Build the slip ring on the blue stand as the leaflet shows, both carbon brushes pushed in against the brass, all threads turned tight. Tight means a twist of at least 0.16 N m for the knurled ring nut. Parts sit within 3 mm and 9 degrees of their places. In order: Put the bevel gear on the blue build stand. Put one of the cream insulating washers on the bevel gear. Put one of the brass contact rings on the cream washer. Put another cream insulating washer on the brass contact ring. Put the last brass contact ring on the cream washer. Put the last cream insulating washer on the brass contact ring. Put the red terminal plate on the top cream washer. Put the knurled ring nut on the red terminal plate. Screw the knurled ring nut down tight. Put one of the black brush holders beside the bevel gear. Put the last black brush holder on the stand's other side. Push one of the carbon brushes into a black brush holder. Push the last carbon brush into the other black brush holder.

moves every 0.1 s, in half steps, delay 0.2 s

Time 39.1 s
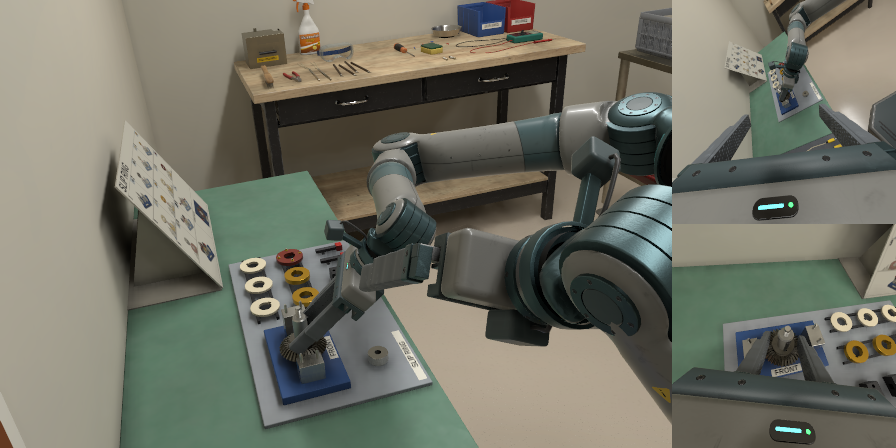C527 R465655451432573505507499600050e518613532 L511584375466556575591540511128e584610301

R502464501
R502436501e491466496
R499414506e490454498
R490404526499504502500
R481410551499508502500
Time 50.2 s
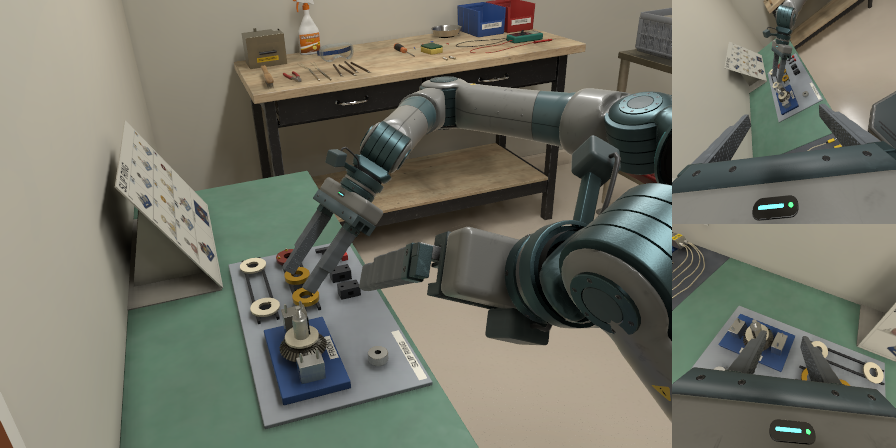C527 R466639472437570467454500589064e545597570 L511584376466556575591540511128e584610301

R505574590503548499500
R505556553503528499500
R504536524
hold
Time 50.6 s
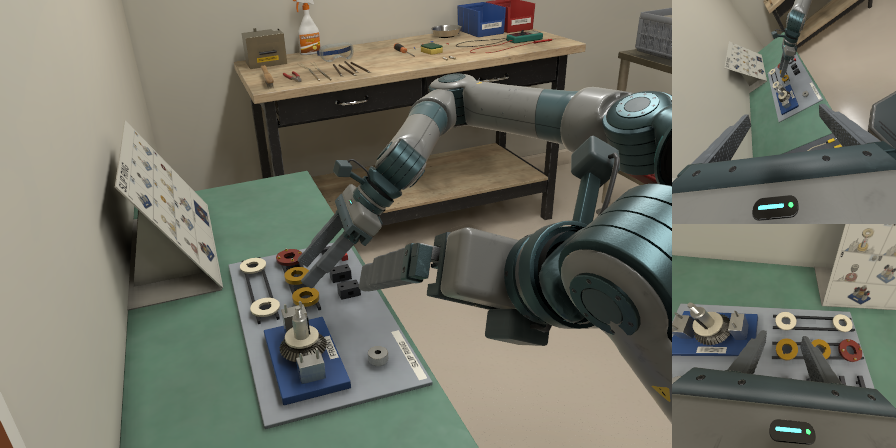C527 R467650491430571491487500599064e551598574 L511584375466557575591540511128e584610301

hold
R503500499
hold
hold
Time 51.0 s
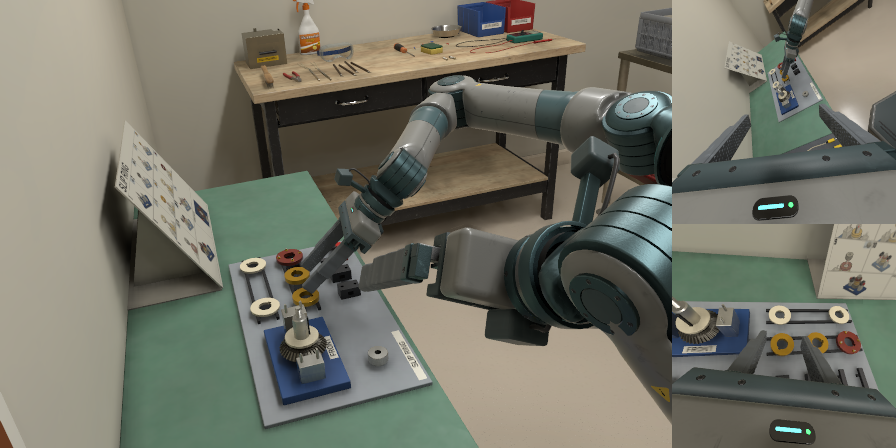C527 R467654493430571494491500600064e551599574 L511584375466557575591540511128e584610301

R503498499
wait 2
R498510499
R492524498498498499500
R486540496
R484544497
R488538497
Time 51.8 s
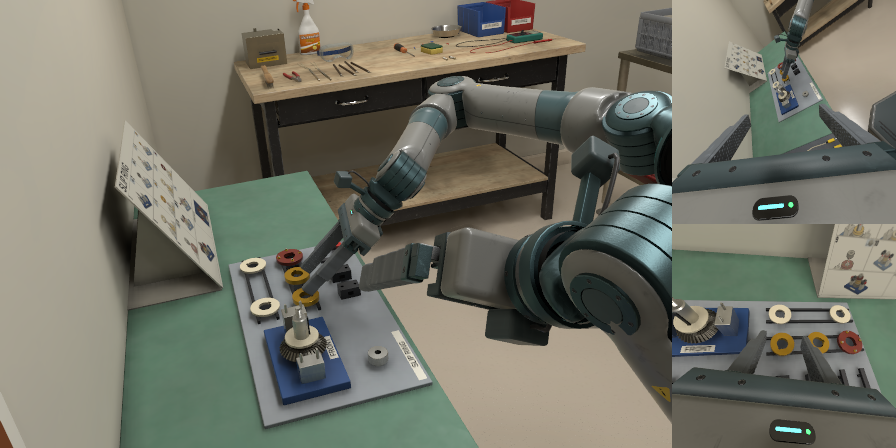C527 R466656493430572493491500600064e551600574 L511584375466557575591540511128e584610301

R492524498500500500500
hold
hold
hold
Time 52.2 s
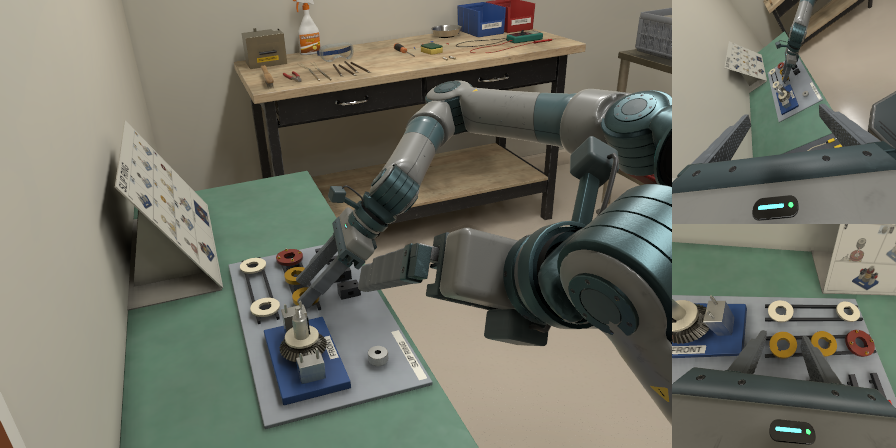C527 R464662493431572493490500599064e549602573 L511584375466557575591540511128e584610301

R503498499500500500490
hold
hold
hold
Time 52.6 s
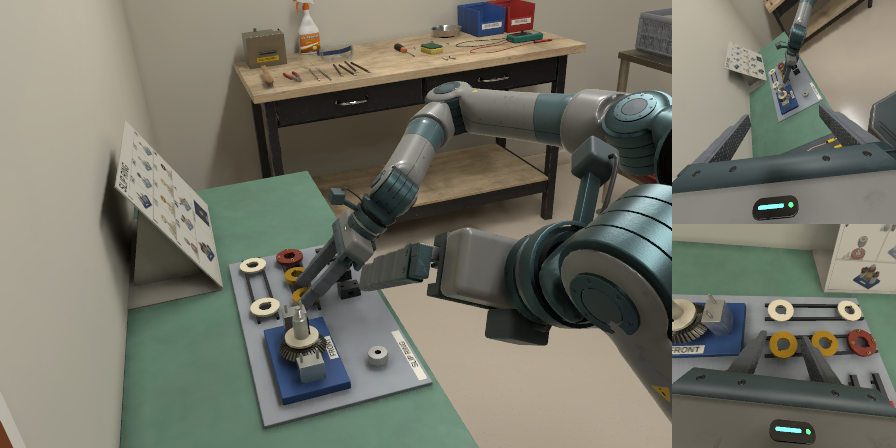C527 R464663493431572493490500599054e549602573 L511584375466557575591540511128e584610301

R503498499500500500489
hold
hold
hold
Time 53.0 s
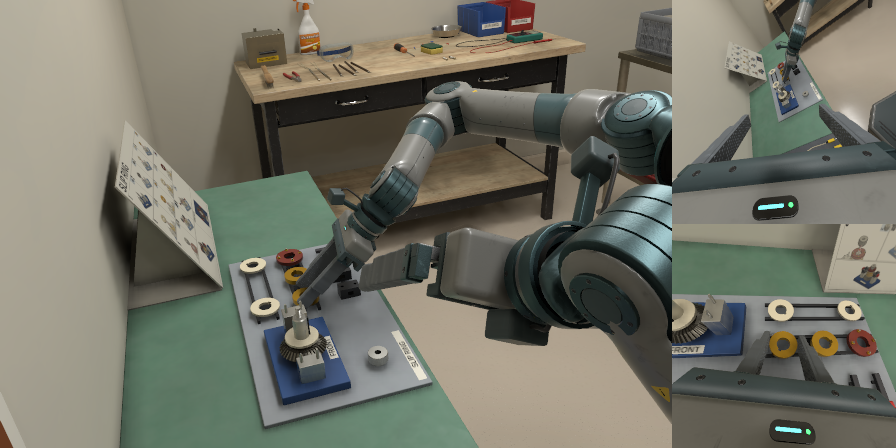C527 R464663493431572493490500599051e549602573 L511584375466557575591540511128e584610301

R503486493500498500500
R504470482500494500490
R504442458500484500500e483486488
R504420434502474501500
R505404412500466500500
R508398400499460502500
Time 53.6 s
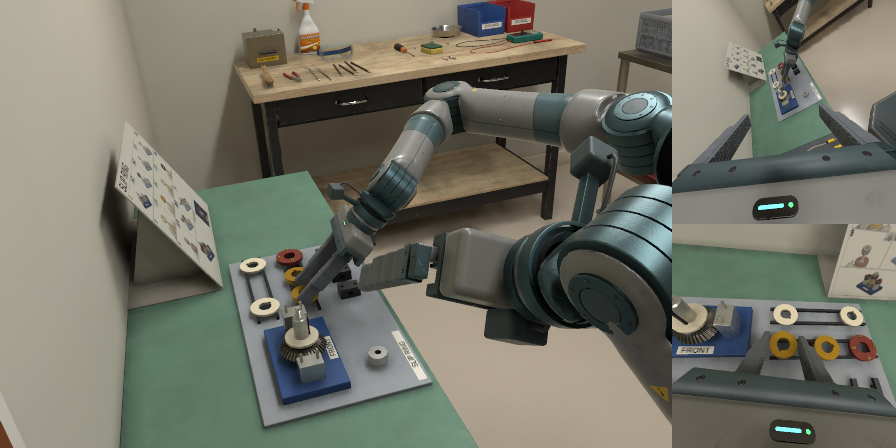C527 R464658489432572489485500599051e549601572 L511584376466557575591540511128e584610301

R508398396499458502500
R508406396499458502500
R508424396500458500500
R510446397500458500500
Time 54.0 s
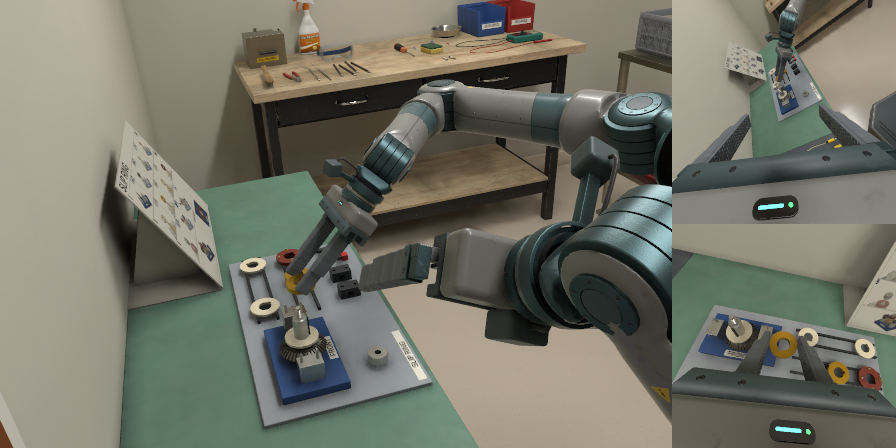C527 R464642473435572475464500593051e544599569 L511584375466557575591540511128e584610301

R509468403499462502500e456498456
R509486412499466502500
R508498433499474502500
R507508455500480500500
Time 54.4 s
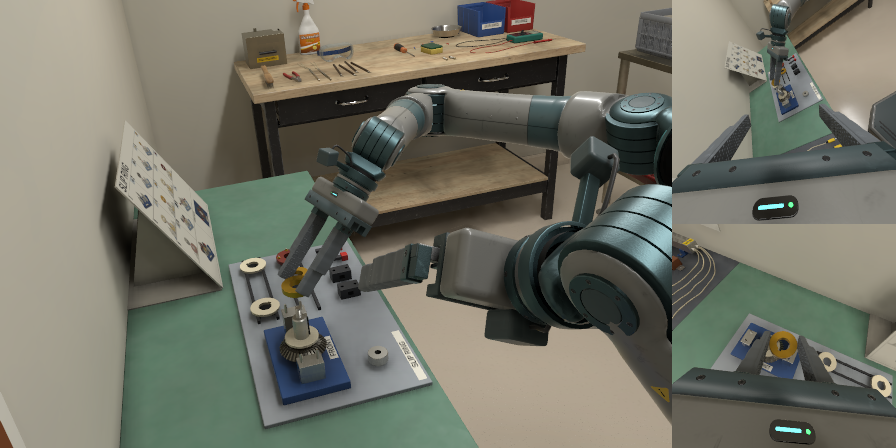C527 R465634457443572461444500583051e536598562 L511584375466557575591540511128e584610301

R505522476
R503532488
R503530497
R503520499
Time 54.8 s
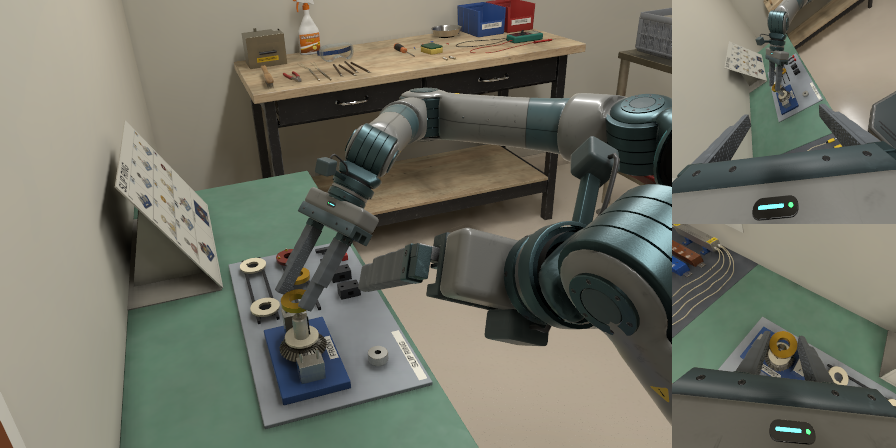C527 R466636450447572455435500576051e533599558 L511584375466557575591540511128e584610301

R503510499499500502500
R503502499
hold
hold
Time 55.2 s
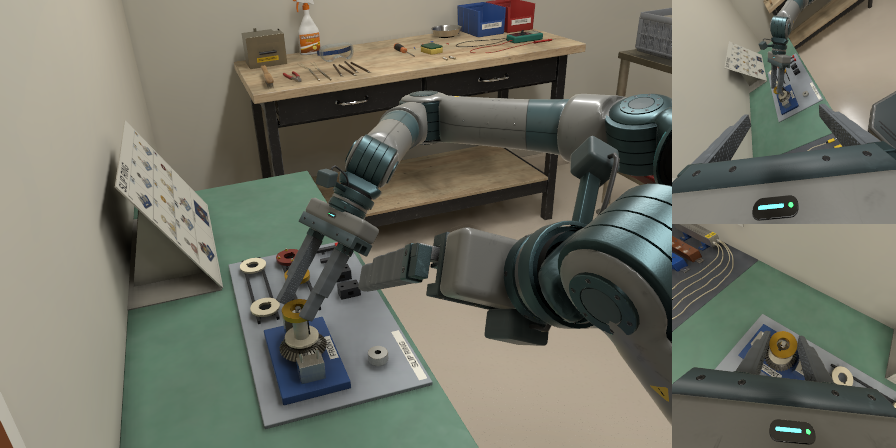C527 R466640449447572455435500576051e533601558 L511584375466557575591540511128e584610301

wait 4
R504500500
R504502500
R504506500
R503508499
R503510499
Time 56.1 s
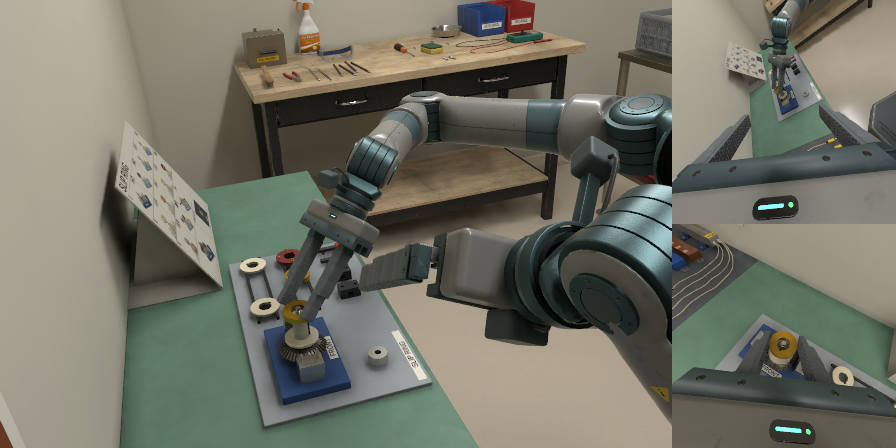C527 R466641449447572455435500576051e533601559 L511584375466557575591540511128e584610301

R503512499
R503512499
R503510499
R503510499501500498500
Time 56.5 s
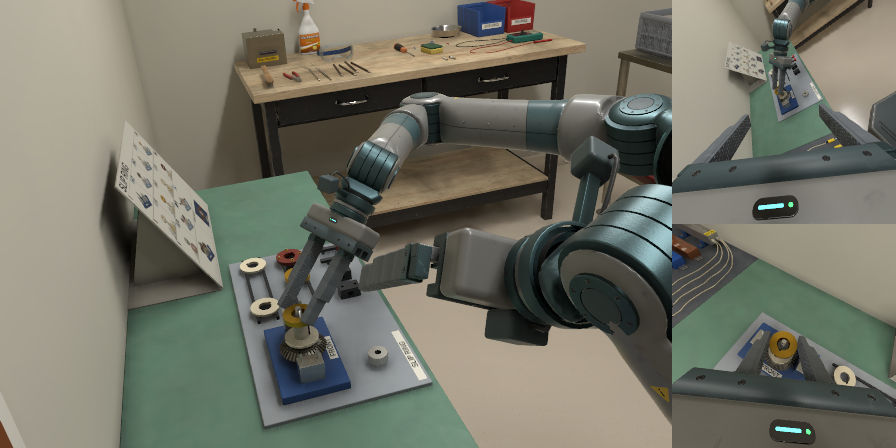C527 R466643449447572455435500576051e533601559 L511584375466557575591540511128e584610301

R503510499
R503510499
R504510500
R504510500
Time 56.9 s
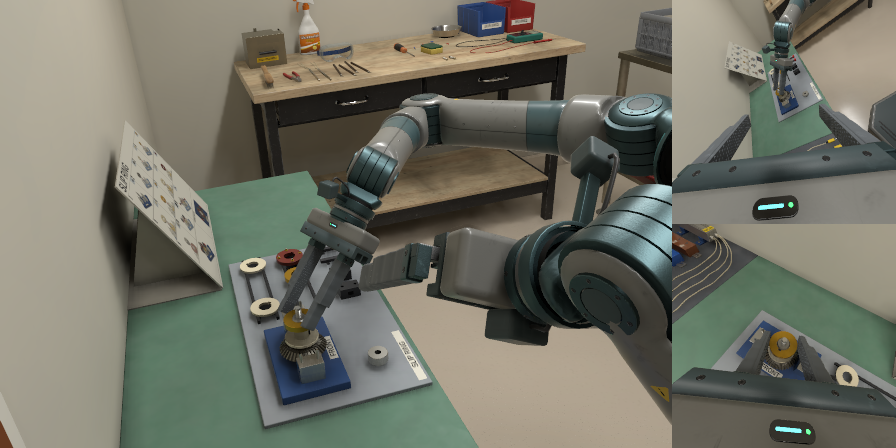C527 R466645449448572455435500576051e533602558 L511584375466557575591540511128e584610301

R504512500
R503512499
R503510499
R503510499
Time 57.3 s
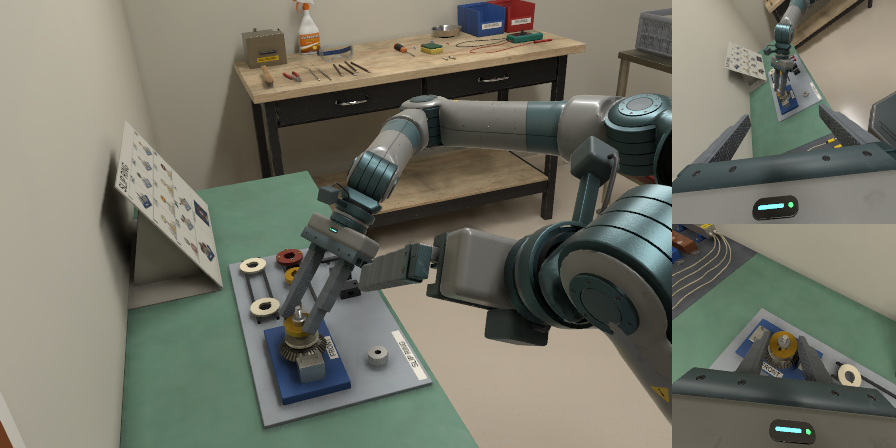C527 R466647450448572455435500576051e534603558 L511584375466557575591540511128e584610301

R503510499
R504510500
R504508500
hold
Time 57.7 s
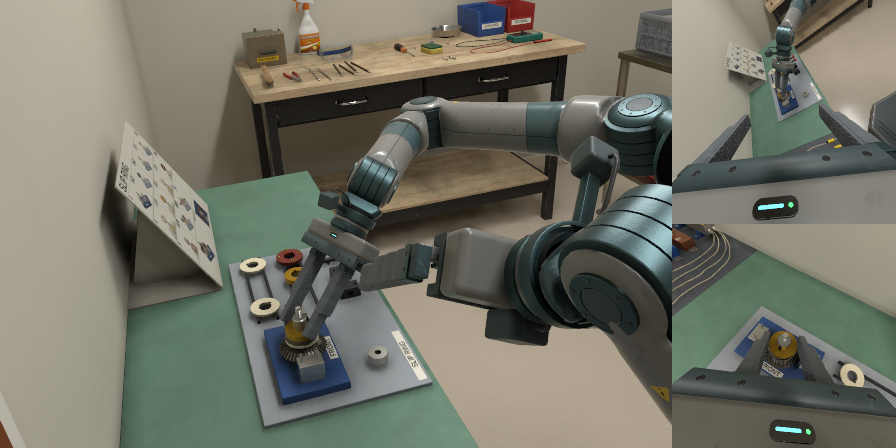C527 R466650450448572455435500576051e534604558 L511584375466557575591540511128e584610301

hold
hold
R503498499500500500510
R503498499500500500507
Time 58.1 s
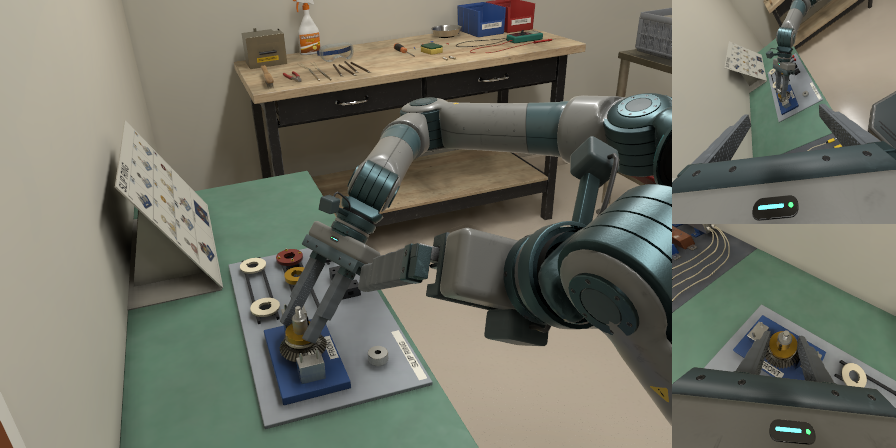C527 R466651450448572455435500576051e534605559 L511584375466557575591540511128e584610301

hold
R503498499
hold
hold
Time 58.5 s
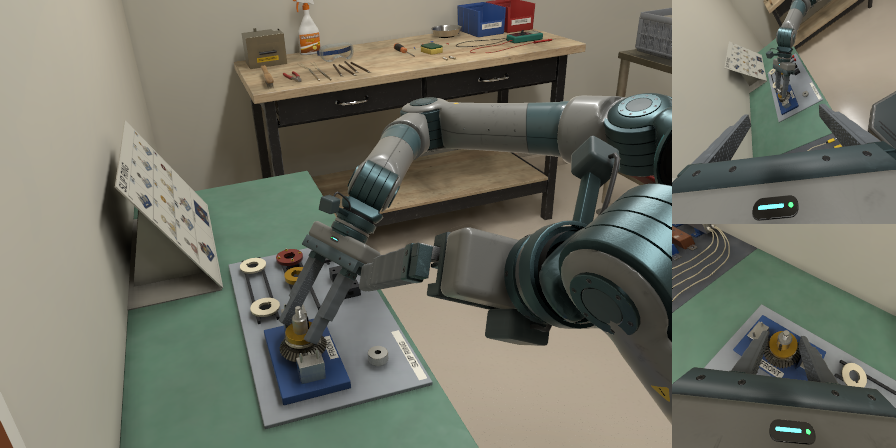C527 R466651450448572455435500576058e534605559 L511584375466557575591540511128e584610301

R503484499
R503468499
R503440499
R501420503e493468497
R494410517
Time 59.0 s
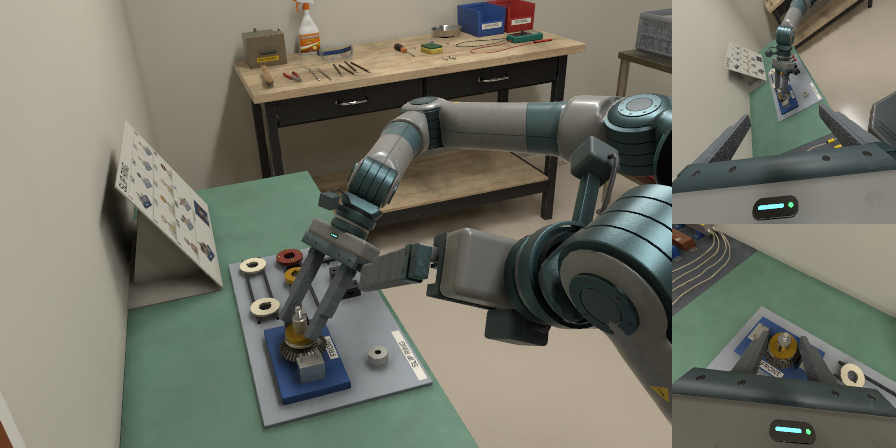C527 R466648450448572455435500576058e534604559 L511584375466557575591540511128e584610301

R485412537
R473434564499500502500
R461458585499500502506
R454492600
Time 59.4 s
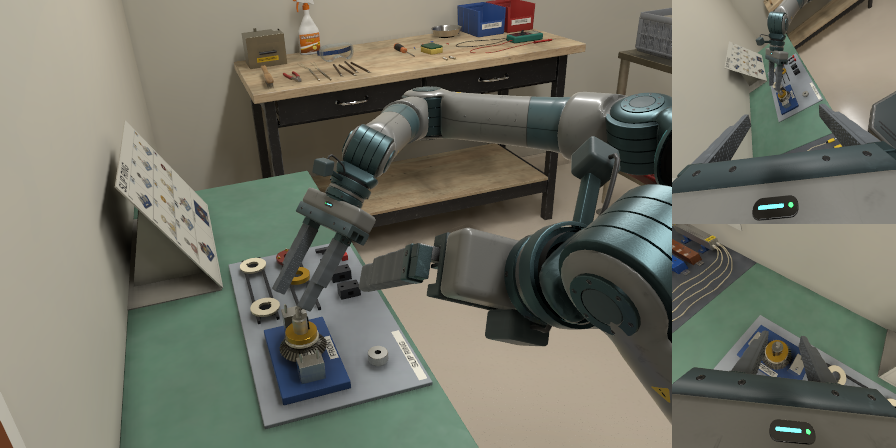C527 R463634455447572455435500576058e535597561 L511584375466556575591540511128e584610301

R452520605497502501504
R452550605
R453570604498502504500
R456582596
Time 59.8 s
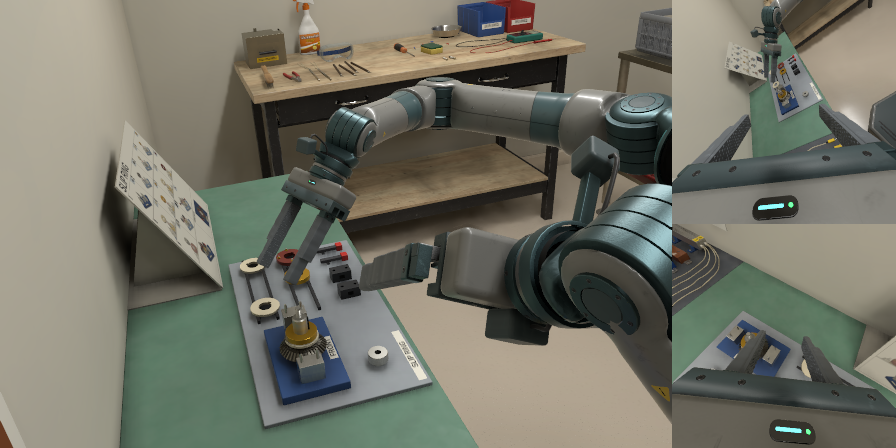C527 R457634469447572454435501576068e542596567 L511584375466556575591540511128e584610301

R461582585
R472572562499502502500
R482556540
R493536519
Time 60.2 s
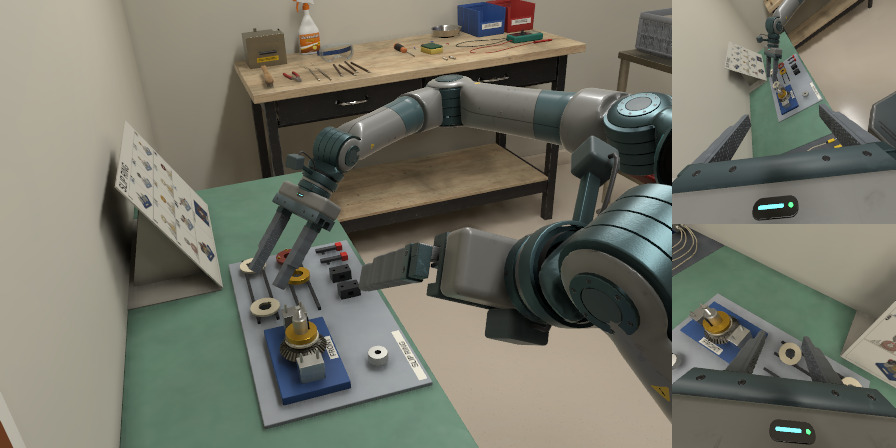C527 R449647485446571454435501576068e549597573 L511584375466557575591540511128e584610301

R499520506
hold
hold
hold
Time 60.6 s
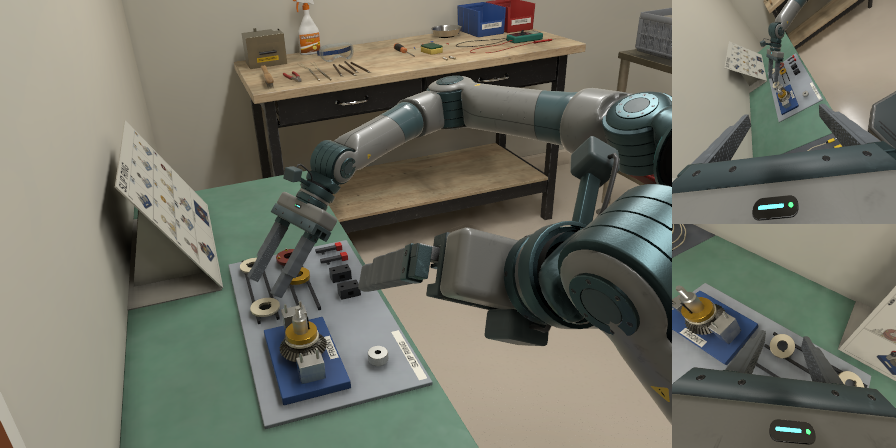C527 R447654488446570454436501577068e550598573 L511584375466557575591540511128e584610301

R503498499
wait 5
R499508497
R496522494
R493538490502500501500
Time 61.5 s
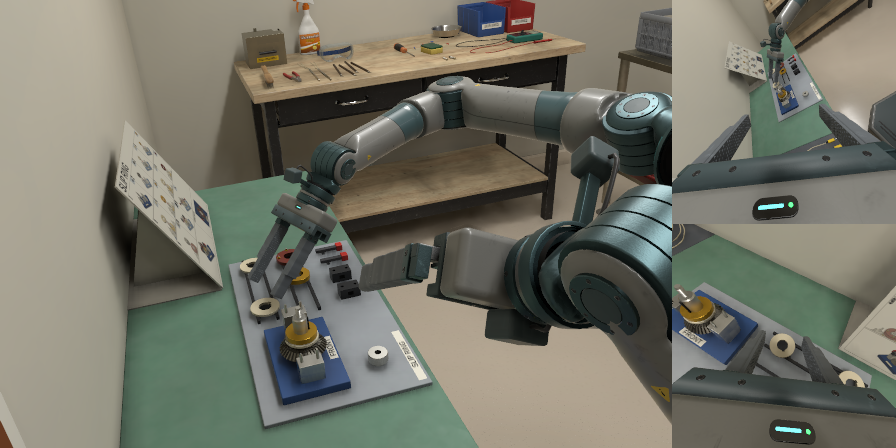C527 R447654488446570454436500577068e550599573 L511584375466557575591540511128e584610301

R492544490e482512485
R492536490
R494522493
hold
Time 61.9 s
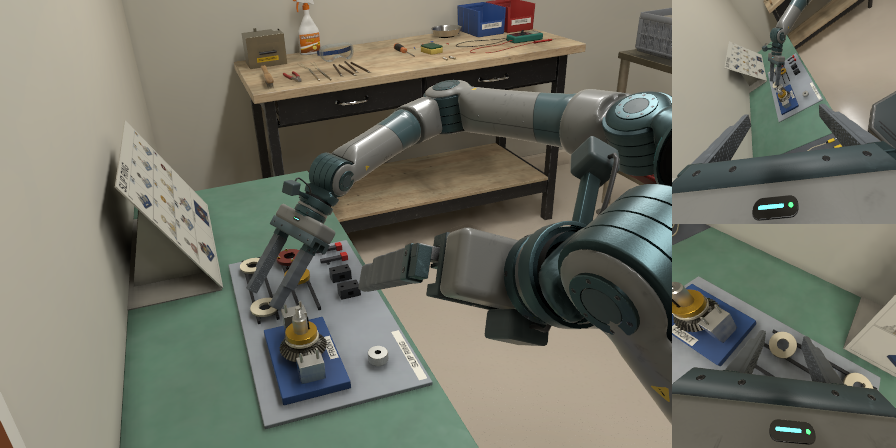C527 R446661487446571455436500577068e548600572 L511584375466557575591540511128e584610301

hold
R503498499
R503498499500502500490
hold
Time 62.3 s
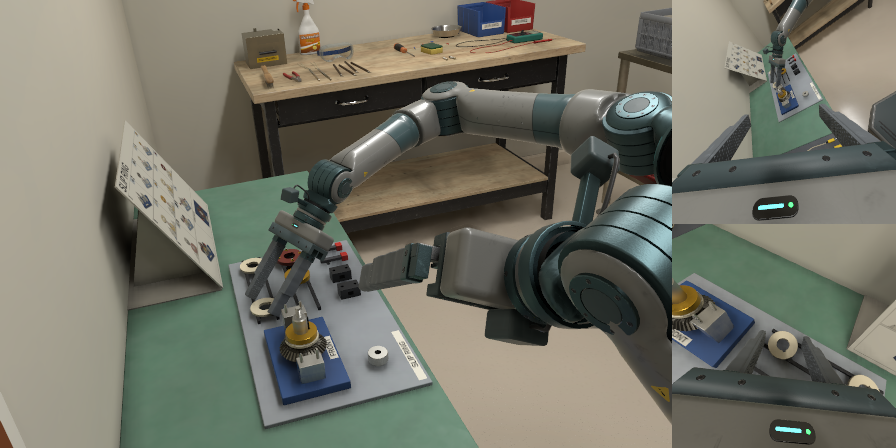C527 R445663487445570455436500577068e547601571 L511584375466557575591540511128e584610301

hold
hold
hold
R503496499499500502489
hold
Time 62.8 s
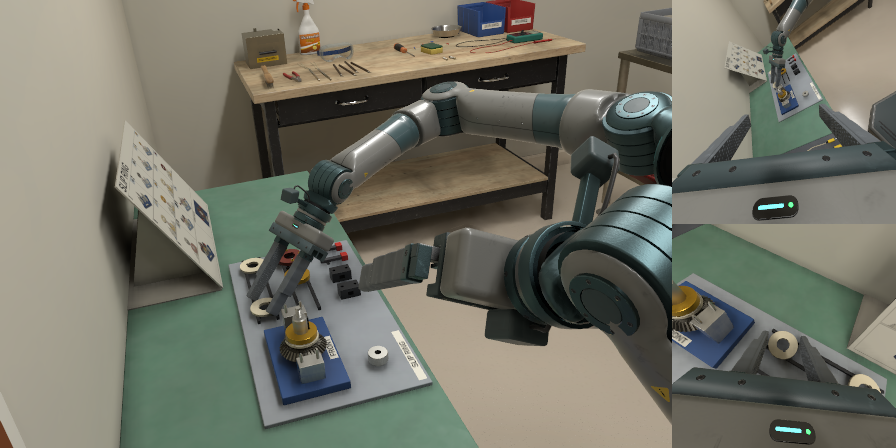C527 R445663487445571455437500577058e547601571 L511584375466557575591540511128e584610301

hold
hold
R505482494502502501500
R512464483502508501490
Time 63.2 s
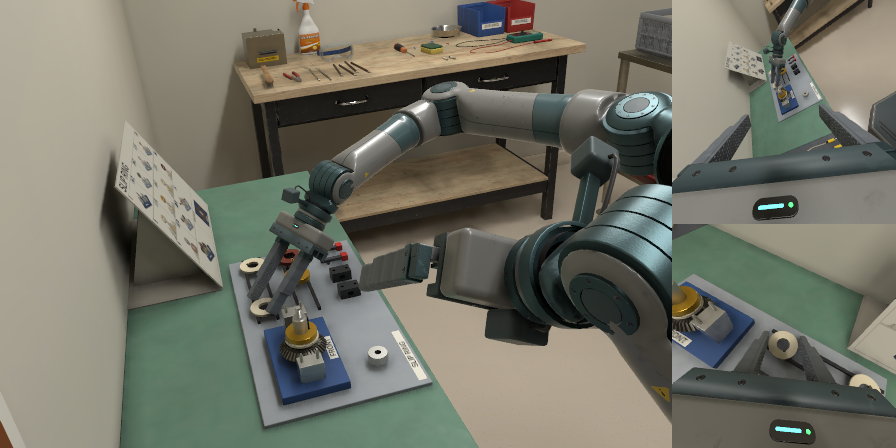C527 R445663487445570455437500577055e547601571 L511584375466557575591540511128e584610301

R521436463500518500500
R532416444501530498500
R541400429500538500500
R544392423500542500500
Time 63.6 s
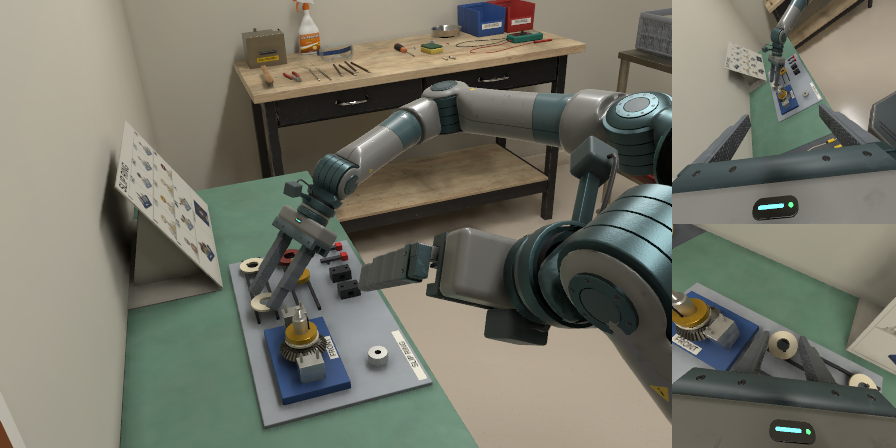C527 R447657483442570458441500581054e547600571 L511584376466557575591540511128e584610301

R546398420499544502500
R546408420500546500500e419498421
R547434421502546501500
R549458421502546501500
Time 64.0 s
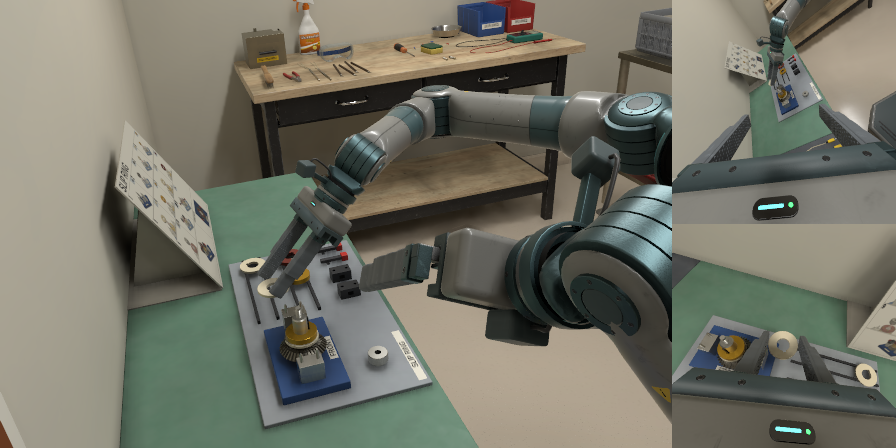C527 R454641471434570473462500592054e540600565 L511584375466557575591540511128e584610301

R548480423502544501500
R547492427500542500500
R539500439500534500500
R532508455500526500500
